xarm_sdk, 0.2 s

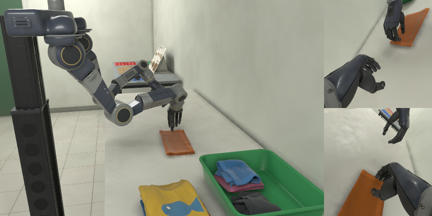R 509 102 847, -1 0 -100, 11 99 0, 33, tips 15 23 124, 21 70 125, 4 71 125, -13 72 121, -28 73 109. L 481 324 903, 0 0 -100, -82 57 0, 40, tips 15 -20 124, 21 -75 126, 4 -75 125, -12 -74 122, -28 -77 109. Base. Camera 233 -1191 1377, 16 94 -31, 98 -18 -1
right.set_servo_cartesian([508.5, 102.2, 847.1, -179.8, -0.8, 173.6])
right.set_gripper_position(295)
right.move_thumb(15.1, 22.6, 124.4)
right.move_index(21.1, 70.5, 125.0)
right.move_middle(3.7, 71.3, 125.3)
right.move_ring(-12.8, 71.9, 121.3)
right.move_little(-27.9, 73.5, 109.4)
left.set_servo_cartesian([480.6, 323.5, 902.8, 180.0, -0.2, -124.7])
left.set_gripper_position(354)
left.move_thumb(15.2, -19.6, 124.5)
left.move_index(21.2, -74.5, 125.6)
left.move_middle(4.0, -74.7, 125.0)
left.move_ring(-12.3, -74.5, 121.8)
left.move_little(-28.0, -76.7, 108.7)
base.move(0.0, 0.0, 0.0)

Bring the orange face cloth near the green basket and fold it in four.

right.set_servo_cartesian([508.1, 108.1, 841.0, -180.1, -0.3, 176.8])
right.move_thumb(14.5, 22.3, 124.1)
right.move_index(21.1, 70.2, 125.1)
right.move_middle(3.8, 71.2, 124.8)
right.move_ring(-12.9, 71.9, 121.4)
right.move_little(-27.9, 73.3, 109.4)
left.set_servo_cartesian([473.6, 330.4, 902.3, 180.1, 0.1, -125.3])
left.move_thumb(15.3, -19.3, 124.3)
left.move_middle(4.2, -74.3, 125.3)
left.move_ring(-12.8, -74.2, 121.3)
left.move_little(-27.9, -76.8, 108.7)
base.move(0.1, 0.0, 0.0)
